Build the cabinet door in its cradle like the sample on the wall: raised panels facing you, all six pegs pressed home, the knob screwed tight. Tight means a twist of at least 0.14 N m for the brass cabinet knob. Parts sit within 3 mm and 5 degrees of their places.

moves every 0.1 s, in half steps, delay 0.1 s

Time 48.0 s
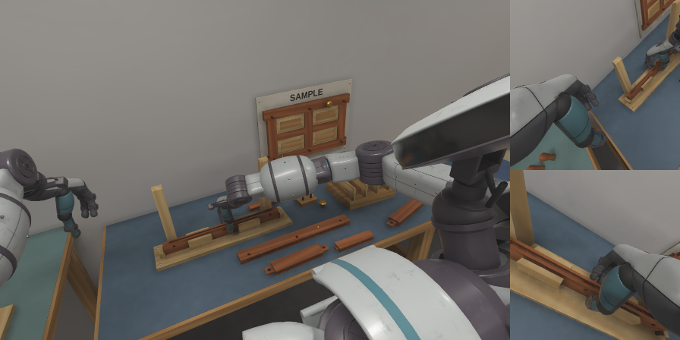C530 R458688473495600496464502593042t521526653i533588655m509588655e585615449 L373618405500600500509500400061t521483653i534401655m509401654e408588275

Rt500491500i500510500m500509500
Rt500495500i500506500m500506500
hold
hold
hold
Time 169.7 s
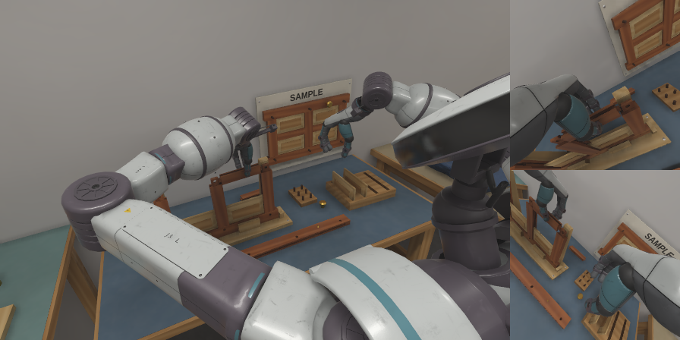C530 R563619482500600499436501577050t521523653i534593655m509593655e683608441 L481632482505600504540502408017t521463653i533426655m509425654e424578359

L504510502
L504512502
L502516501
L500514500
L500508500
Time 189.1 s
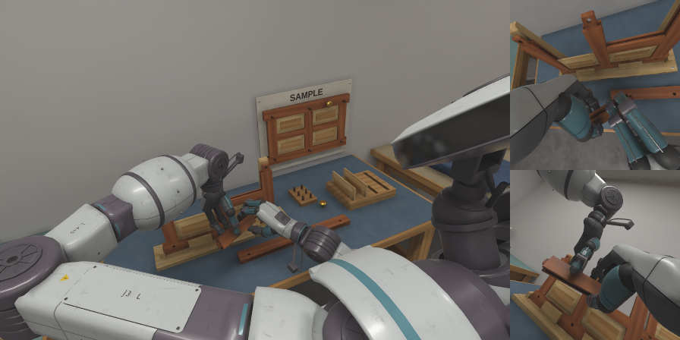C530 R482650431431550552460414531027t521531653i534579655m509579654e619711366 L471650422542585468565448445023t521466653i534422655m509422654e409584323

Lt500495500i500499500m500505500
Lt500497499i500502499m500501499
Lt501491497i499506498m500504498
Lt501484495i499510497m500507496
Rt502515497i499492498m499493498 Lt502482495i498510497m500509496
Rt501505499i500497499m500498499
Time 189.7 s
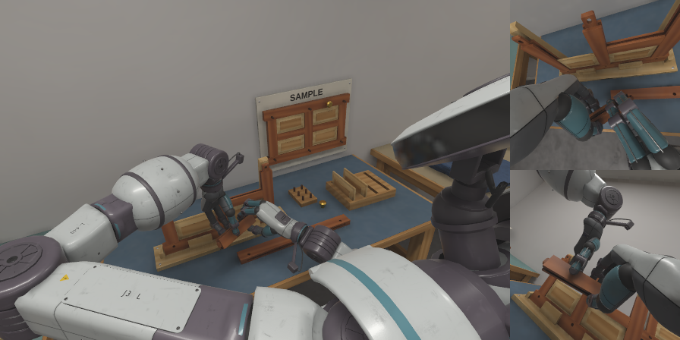C530 R482650431431550552460414531027t521531653i534579655m509579654e619711366 L470650422542585468565448445017t521462653i534424654m509425654e409584323

Rt500499500i500501500m500501500
hold
Ri500501500m500501500
Rt500499500i500501500
Rt500497500i500503500m500503500
Rt500494500i500508500m500508500
Rt500492500i500511500m500511500
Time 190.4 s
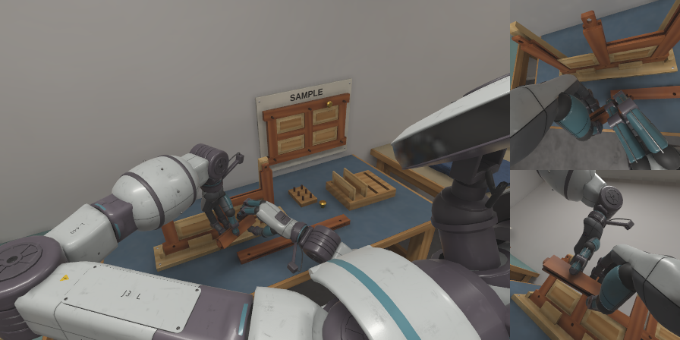C530 R482650431431550552460414531035t521527653i534583655m509582654e619711366 L471650422542585468565448445017t522462653i533424654m510425654e409584323

Rt501495500i500509500m500509500
Rt501499500
hold
R504498497t500501500
R520486487
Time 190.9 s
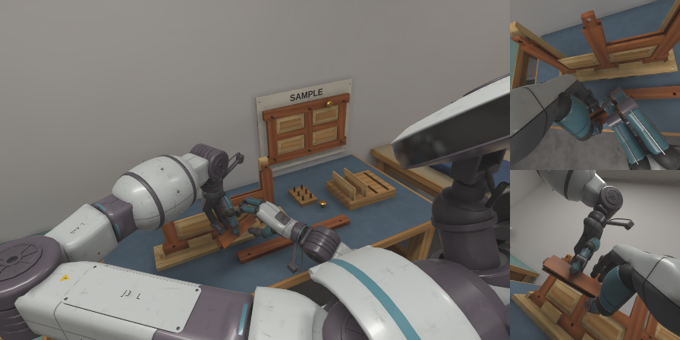C530 R482650431431550552460414531050t521522653i534593655m509593654e619711366 L471650422542585468565448445017t522462653i533424654m510425654e409584323

R538472477
R556462481496500496500e539492529 L500498500
R569458496491502491500e553478573 L498496504
R580456531483504485500e551462613 L485484517504506504500
R586460561476506477500e538450629 L469472531510512507500
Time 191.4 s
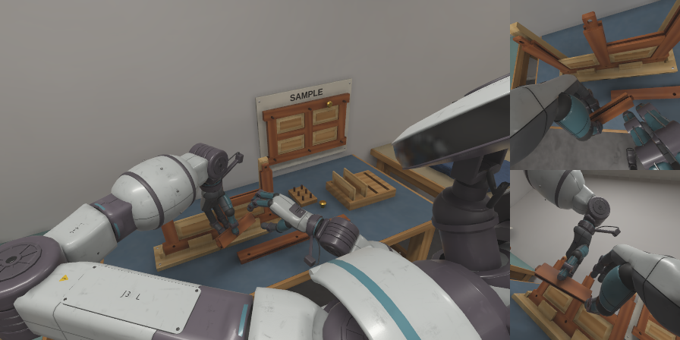C530 R495642428433555550457417534050t521523653i534593655m509593654e627709372 L470650422541585468565448444017t522462653i533424654m510425654e409584323

R591458577471508472500e527438634 L450456546516518513500
R593460578471508470500e522430630 L436446555520520514500
R593460578471508470500e520424624 L429438561521522515500
R593460578473508469500 L425432565524524519500
R592460580473508469500 L423432569526526520500
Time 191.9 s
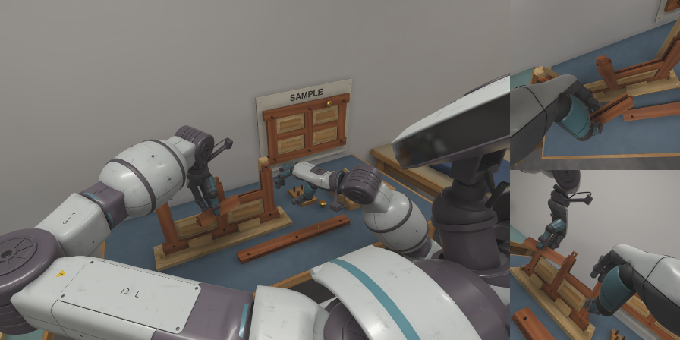C530 R519634448453580537442440555050t521523653i534593655m509593654e635693404 L454637436526594476559465427017t522462653i533424654m510425654e409581323

R592462580471508470500 L422432571526526520500
R592462580471508470500 L424434567525526517500
R592462580471508470500 L427438564523524516500
R588462578472508470500e549390581 L436448555521522515500e503482499
R583466575474508471500e590364579 L448462546518518513500e502484496
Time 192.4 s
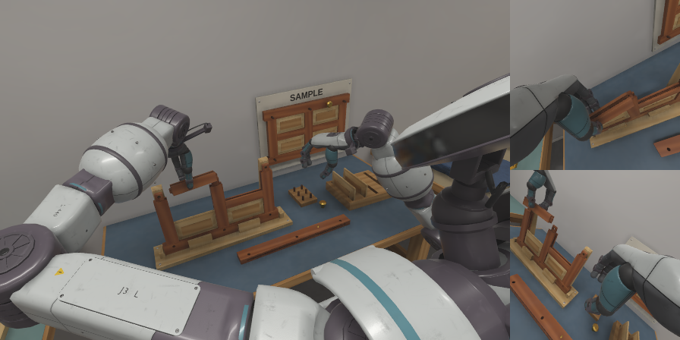C530 R544625467479596517434473570050t521523653i534593655m509593654e641672427 L434621454507600493544491410017t522462653i533424654m510425654e409579324

R576470567478508473500e601360562 L465488529513510509500e500496496
R566474556481506479500e585380540 L481514515509506504500
R545482540487504487500e563410522 L493518505504502502500
R529490528491502491500e545436513
R513492513496502496500e526464506
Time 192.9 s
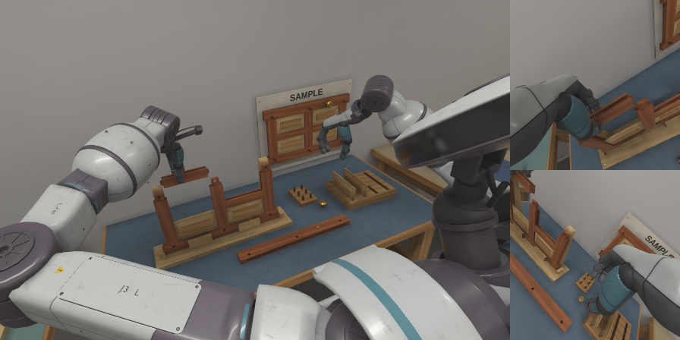C530 R561619481499600501435499576050t521523653i534593655m509593654e661641441 L427620460501600500537500407017t522462653i533424654m510425654e410578324

hold
hold
hold
hold
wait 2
L499508502501504498500
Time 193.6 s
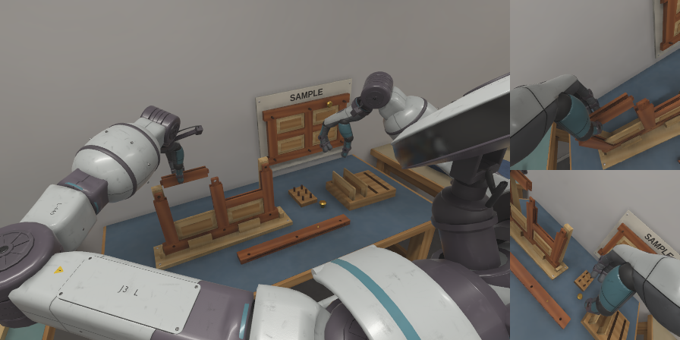C530 R562618482500600500436500577050t521523653i534593655m509593654e664637442 L428620460501600500537500407017t522462653i533424654m510425654e409578324

L497518501502506496500
L496522500
L497520501501502498500
L502522501
L502528501
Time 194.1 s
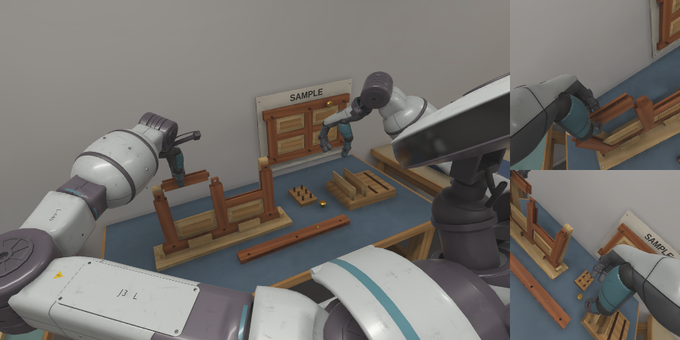C530 R562618482500600500436500577050t521523653i534593655m509593654e664637442 L427624461503600501534500406017t522462653i533424654m510425654e409580323

L500530500
L500526500
L500516500
hold
hold
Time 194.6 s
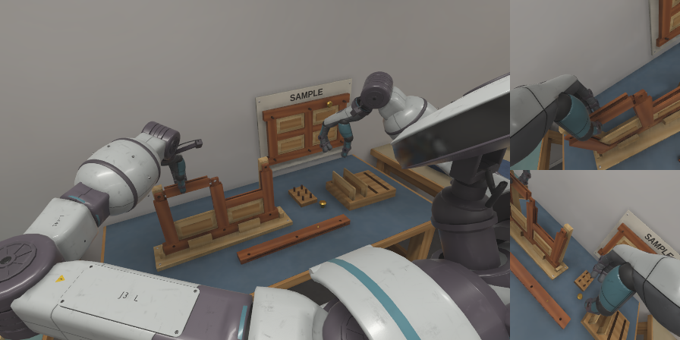C530 R562618482500600500436500577050t521523653i534593655m509593654e664637442 L427630461503600501534500406017t522462653i533424654m510425654e409583323

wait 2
L498500499498500504500
L499500497496500507500
L501504498
L502506501498500504500
L500506500
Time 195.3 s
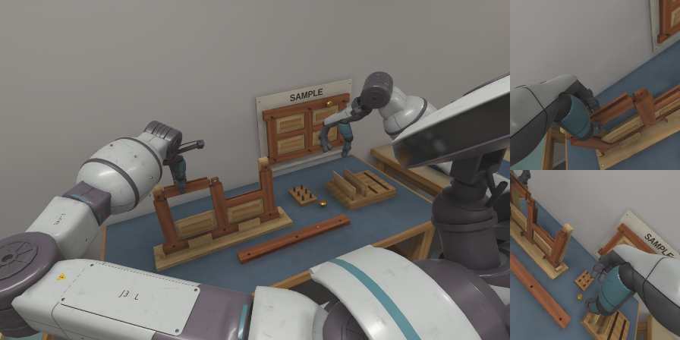C530 R562618482500600500436500577050t521523653i534593655m509593654e664637442 L427631460500600500534500406017t522462653i533424654m510425654e409582323

L502504501
L502502501
L504500502
L504500502
L502504501502500496500
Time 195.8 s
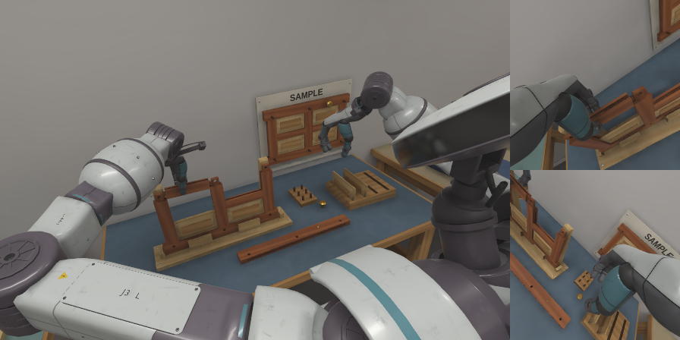C530 R562618482500600500436500577050t521523653i534593655m509593654e664637442 L427632460499600499534500406017t522462653i533424654m510425654e409582324

L498506499503500495500e497500492
L496508498504500493500e498500490
R500500500 L498510499
L498508499
L499518497
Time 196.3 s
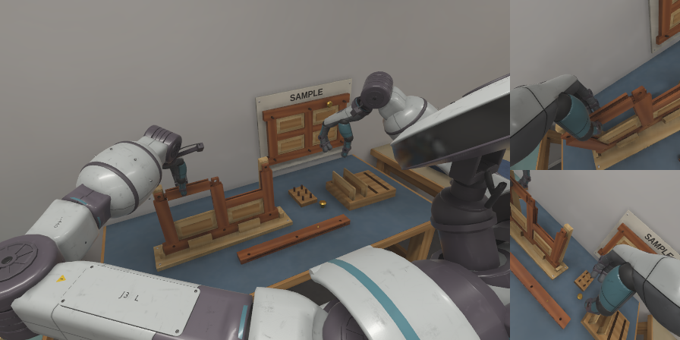C530 R562618482500600500436500577050t521523653i534593655m509593654e664636442 L427633461503600501534500406017t522462653i533424654m510425654e409583322

L500514500
L500510500
Li500509498m498509497
hold
hold
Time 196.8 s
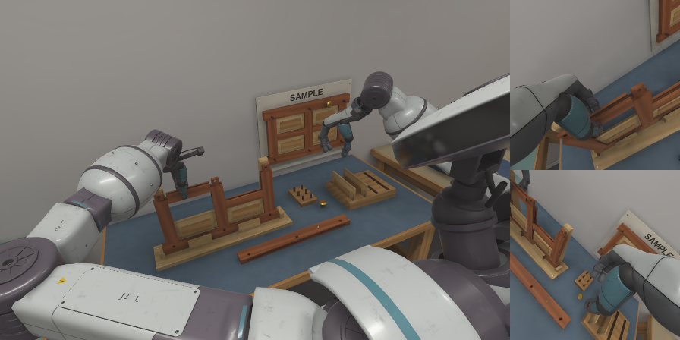C530 R562618482500600500436500577050t521523653i534593655m509593654e664637442 L427636460503600501534500406017t522462653i534424655m509425654e408584322

hold
L500512500
L500524500
L498532499
L497532501
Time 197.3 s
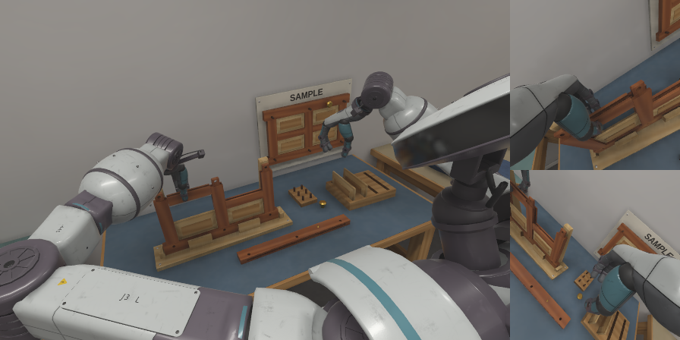C530 R562618482500600500436500577050t521523653i534593655m509593654e664637442 L428639460503600501534500406017t522462653i535425655m508425654e408585322

L500538500
L502542501
L500548500e500510504
L499550502e500508500
L500546500
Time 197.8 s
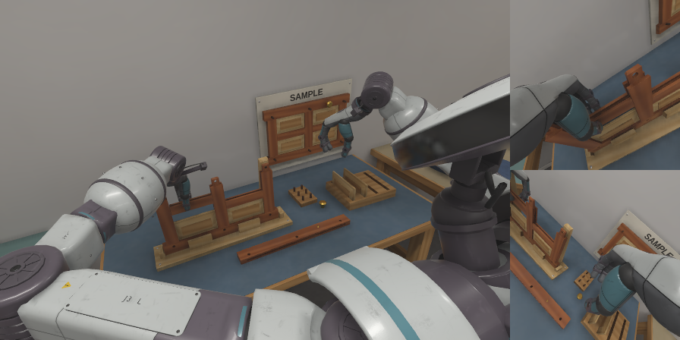C530 R562618482500600500436500577050t521523653i534593655m509593654e664637442 L427650460503600501534500406017t522462653i535425655m508425654e408588322

L500538500
L499536497
L499522502
L499516502
L500514500
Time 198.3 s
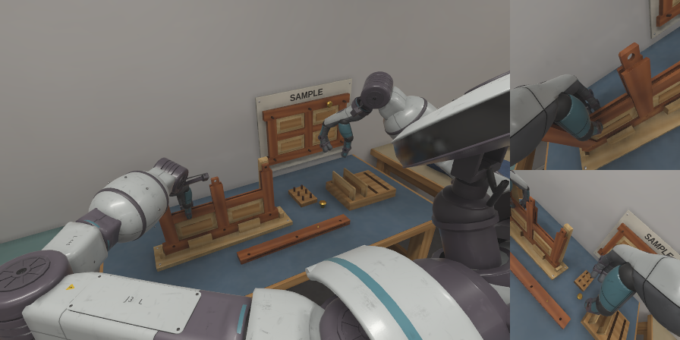C530 R562618482500600500436500577050t521523653i534593655m509593654e664636442 L427659460503600501534500406017t522462653i535425655m508426654e408591323

L501508498
hold
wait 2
Rt500502500i500498500m500498500 Lt501487497i498506498m500506498
Rt500506500i500494500m500495500 Lt500496499i499502499m500502499
Rt500509500i500491500m500492500 L500504500t500501500i501500500m500499500
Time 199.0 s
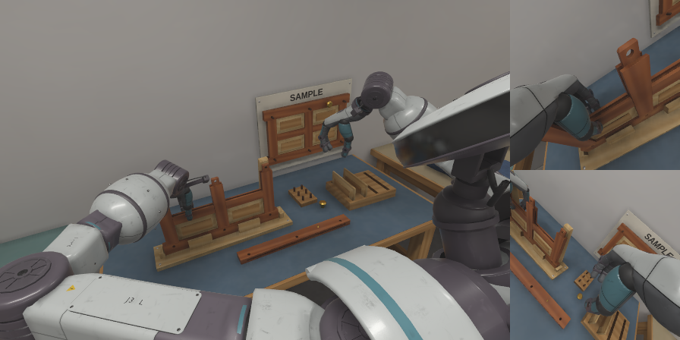C530 R562618482500600500436500577049t521523653i534593655m509593654e664636442 L427660460503600501534500406017t522462653i534425655m508425655e408592323

Rt500505500i500494500m500495500 Li501499500
Rt500504500i500494500m500495500 Lm500499500
Rt500504500m500496500 Lt500501500i500499500m500499500
Rt500509498i499495499m499496499 Lt500503500i500497500m500497500
Rt500501500i500499500m500499500 Lt500507500i499491500m500492500
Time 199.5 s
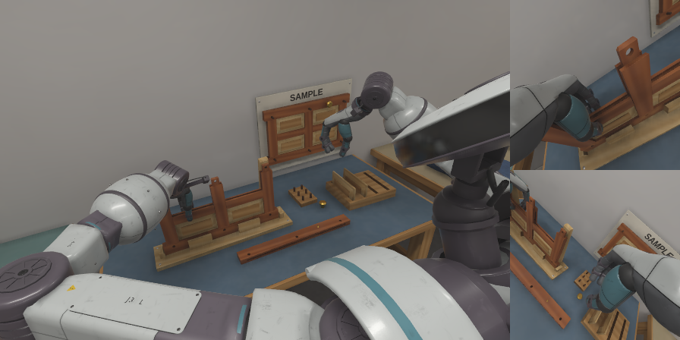C530 R562618482500600500436500577031t522532654i534582655m509584655e664636442 L427660460503600501534500406021t521464653i535423655m508423655e408592323

Rt499500500 Lm500492500
Lt500503500m501494500
Lt500499500i499499500m501498500
Rm500499500
R502502501500502500500 L500494500
